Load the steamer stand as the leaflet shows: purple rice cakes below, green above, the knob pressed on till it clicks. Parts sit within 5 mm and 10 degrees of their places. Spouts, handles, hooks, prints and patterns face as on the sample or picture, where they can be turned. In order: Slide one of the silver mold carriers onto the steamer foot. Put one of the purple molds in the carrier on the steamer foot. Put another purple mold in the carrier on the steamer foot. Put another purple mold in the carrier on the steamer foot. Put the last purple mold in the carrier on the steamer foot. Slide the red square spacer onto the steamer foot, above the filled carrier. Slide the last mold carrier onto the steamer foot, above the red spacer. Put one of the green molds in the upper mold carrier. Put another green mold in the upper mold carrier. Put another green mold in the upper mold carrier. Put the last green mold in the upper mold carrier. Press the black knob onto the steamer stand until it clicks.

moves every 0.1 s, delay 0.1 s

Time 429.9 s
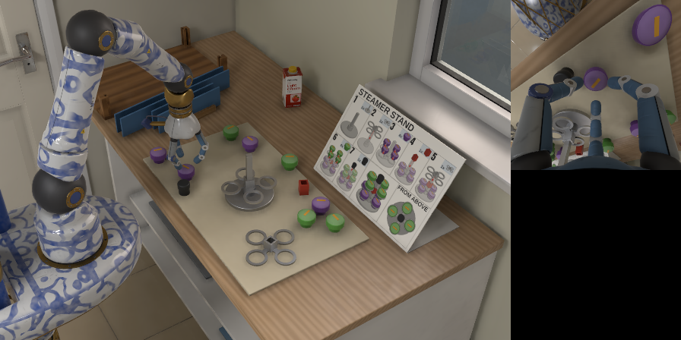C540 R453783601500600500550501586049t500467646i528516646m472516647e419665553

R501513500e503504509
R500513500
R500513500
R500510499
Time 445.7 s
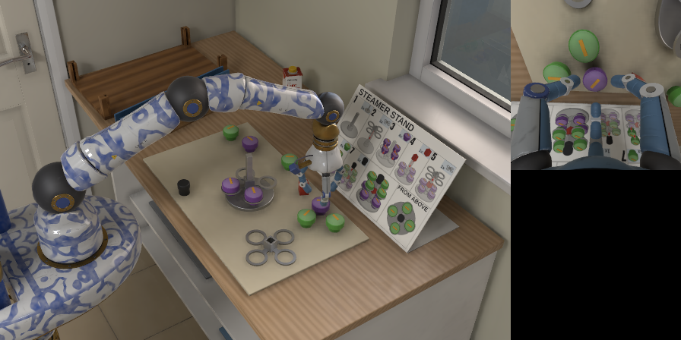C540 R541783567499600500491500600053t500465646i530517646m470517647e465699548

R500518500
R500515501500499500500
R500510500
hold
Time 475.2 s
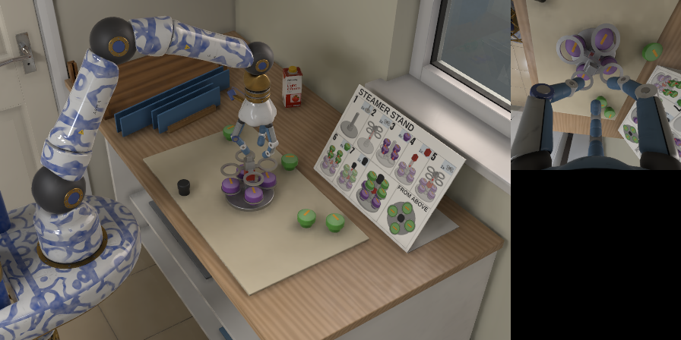C540 R504758578499600499597501524039t500472646i524514646m476514646e429669555

R544518473500497500500
R543519474500497499500
R544521473500496499500
R543522473
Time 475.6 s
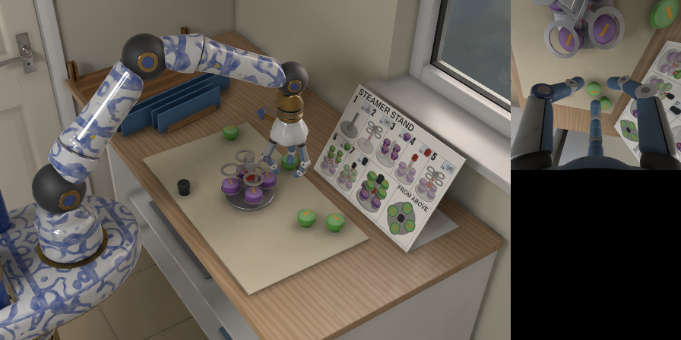C540 R524766566499600499596502529040t500471647i524514646m475514646e448681554

R542521474500497499500
R541522475500497499500
R539522477500497499500
R533521481501498500500
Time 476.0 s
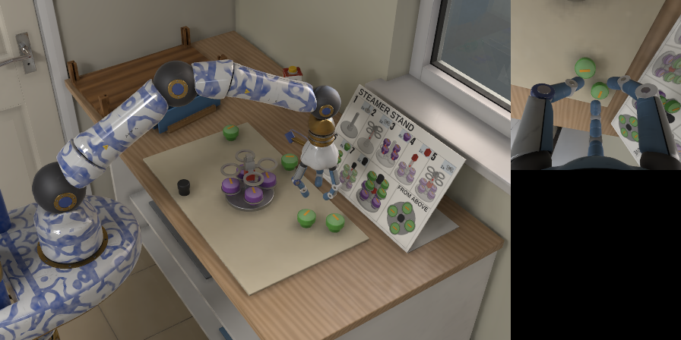C540 R539774556498600499595502532040t500471647i524514646m475514646e459692550

R525519485501498499500
R516515490500499499500
R508510495
R503505499
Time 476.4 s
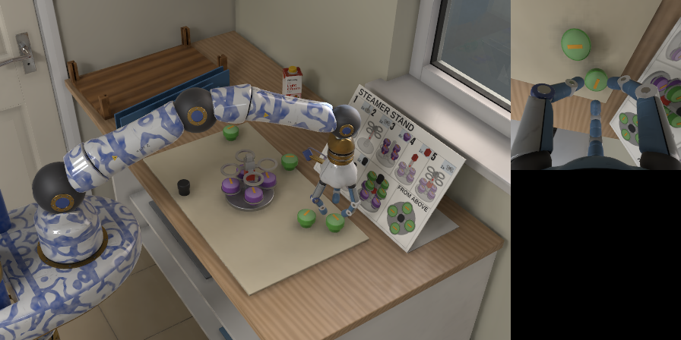C540 R549782551498600500594502534040t500471647i524514646m475514646e469706545

hold
hold
hold
hold
R500503500500501500500t500495500i505503501m495503501
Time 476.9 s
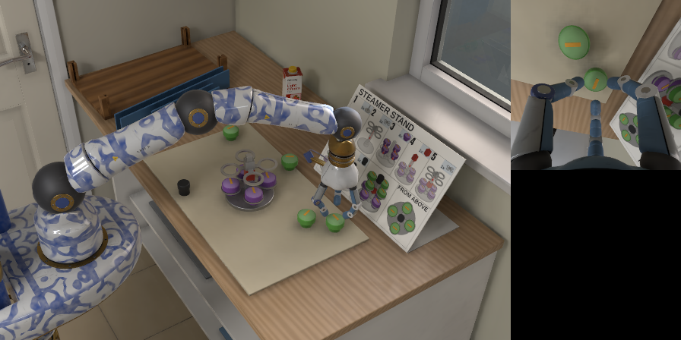C540 R549782551499600500594501534040t500471647i524514646m475514646e469706545

R500507499500502499500t500494500i506504501m494504501
R500512499500502499500i505503500m495503500
R500513500500502500500
R500513500
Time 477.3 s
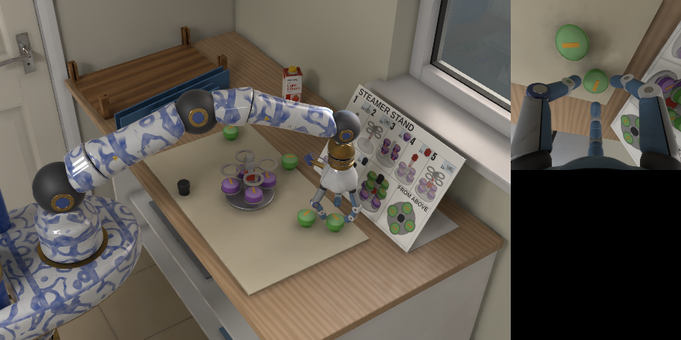C540 R549786551499600500595500532052t500466647i529517647m470517647e470707545

R501512500
R500509500
R500506500
hold
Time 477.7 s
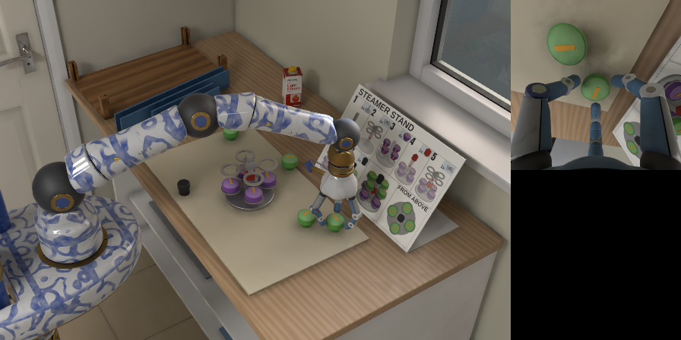C540 R549790551499600500595501531053t500465647i530517646m470517646e471709545

hold
hold
R499501500t500506500i496498500m504498500
R499502500
Rt500506499i496498500m504498500
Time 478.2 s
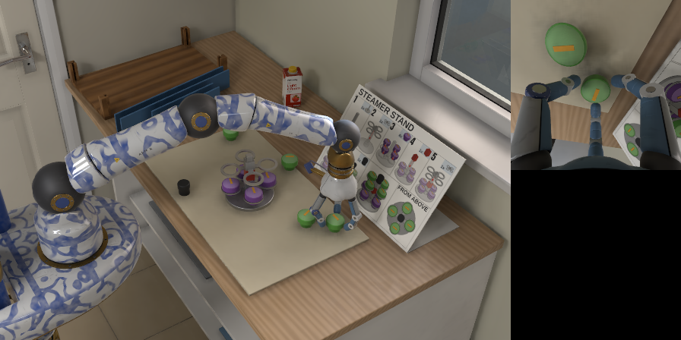C540 R549791551499600500595501531049t500468647i528516646m471516646e470709545

Rt500503500i496498500m504498500
Rt500505499i495497499m505497499
R500498500t500509497i489494496m511494496
R499491500t500513495i485491494m515491494
R497482501t500510496i488493495m512493495
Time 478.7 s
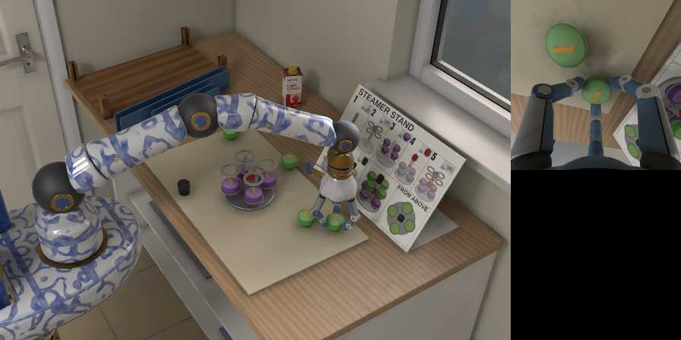C540 R549791551499600500595501531041t500473646i525515646m475515646e470708545

R489471504500501500500t500508497i490494496m510494496e487478507
R479464508500502500500
R469464513500505500500t500507497i491494496m509495496
R462468515500507500500
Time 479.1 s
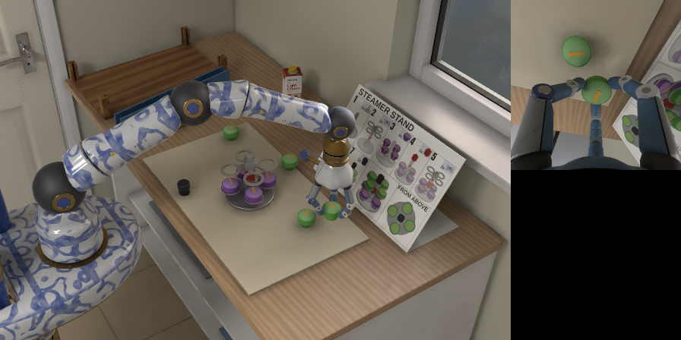C540 R543779553500600500596500529041t500473646i525515646m475515646e462695549

R457472517500509500500
R455476517500509501500t500510497i488493495m511493496
R454479518500509501500t500512496i485492494m514492495
R454483518500509501500
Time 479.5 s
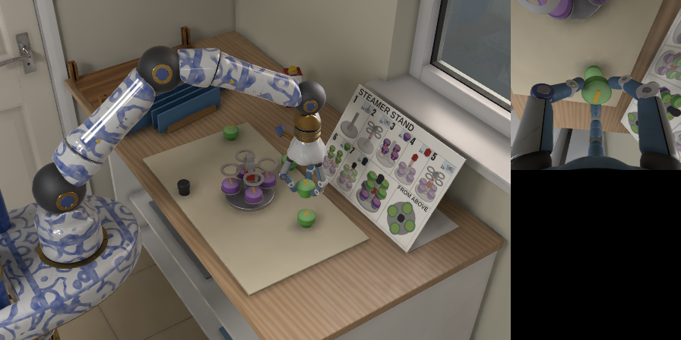C540 R525768560500600501598500518041t500473646i525514646m475514646e446679552

R453486519500509501500m514492494
R454490519500509501500t500511496
R460494516500507501500i487492495m513492495
R468498512500505501500t500510497
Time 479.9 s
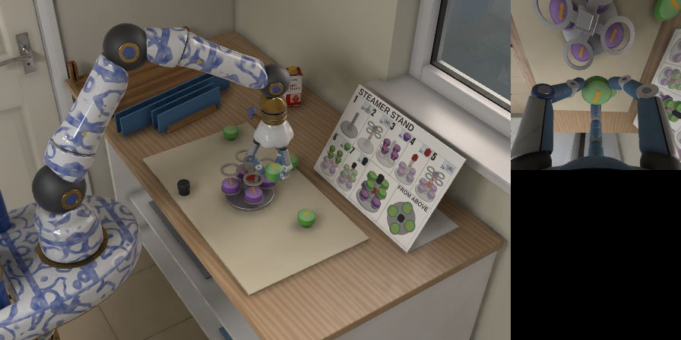C540 R506763568501600500600499505040t500473646i525515646m475515646e430669552

R480502508m512493496
R490505504
R496504502500500501500t500509497i488493496m511493496
Ri489494496
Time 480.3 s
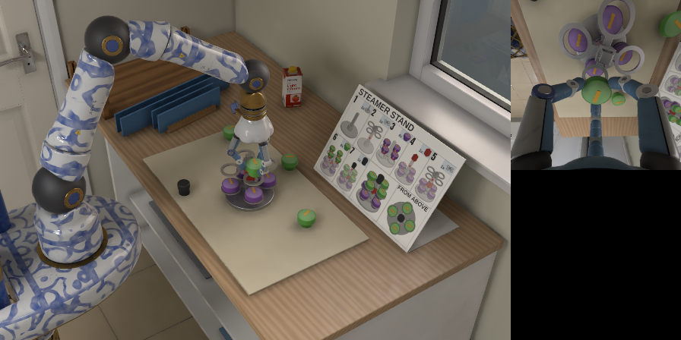C540 R499764571500600500600500502040t500473646i525515646m475515646e427667552

Rt500508497i490494496m510494496
Rm509495496
Rt500507498i491495497m509495497
R500503500
R499506501499500501500t500507497i490494496
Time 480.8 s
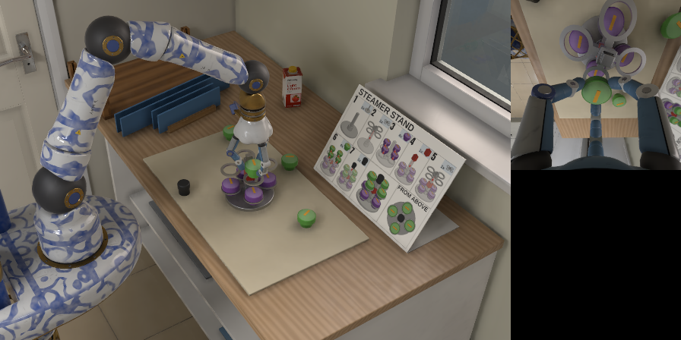C540 R499764571499600500600501502041t500473646i525515646m475515646e427667552

R499509501
R499511500
R500512499t500508497m510494496
R500511500t500510496i488493495m512493495
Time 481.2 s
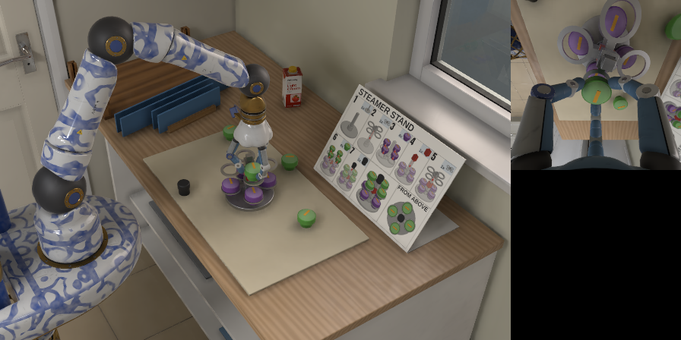C540 R498767571498600499600502502041t500473646i525515646m475515646e428668553

R500507500i487492495m513493495
R500504500
Rt500511496i486492494m513492494
hold
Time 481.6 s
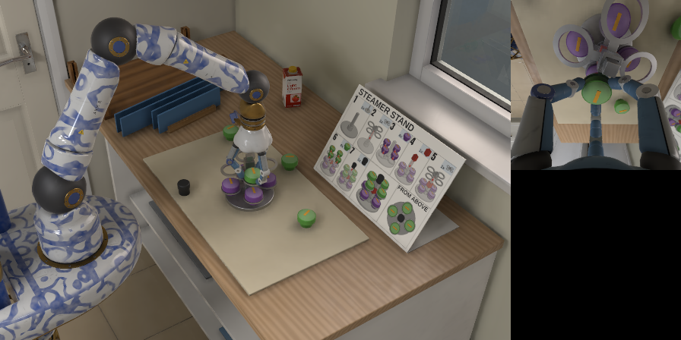C540 R498771571498600499600502502040t500473646i525515646m475515646e430669554

hold
R500500500t500508497i489494496m510494496
R500501500t500503499i496498499m504498499
Rt500499500i501500500m500501500
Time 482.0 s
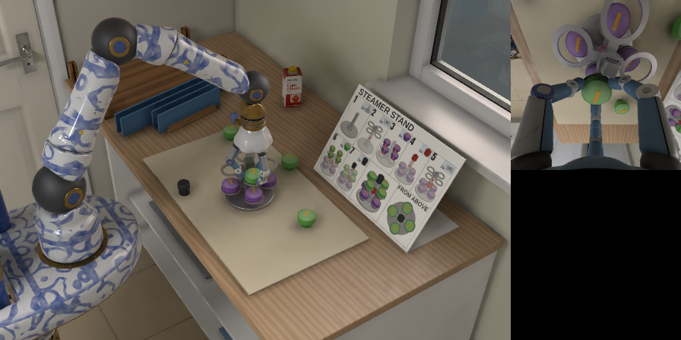C540 R498771571499600499600501502041t500473646i525515646m475515646e430669554

Rt500499500i501501500m499501500
Rt500498500i502501500m499501500
R500499500t500498500i502501500m498501500
R501493499t500497500i503502500m497501500
R504485498t500496500i502501500
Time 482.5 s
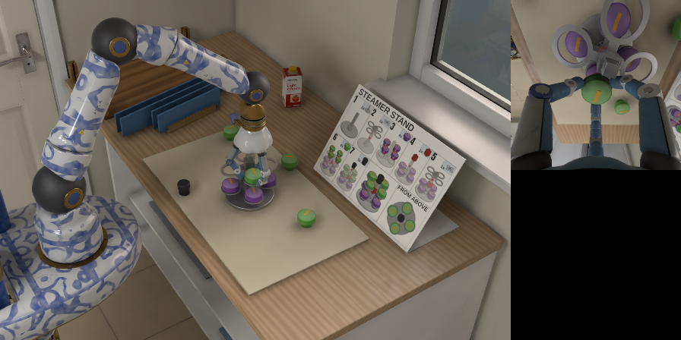C540 R498771571498600499600502502047t500470646i528516646m473516646e429669554

R514479493500497500500
R526478487500494500500t500497500i501500500
R536489482500490500500
R540502480500486500500
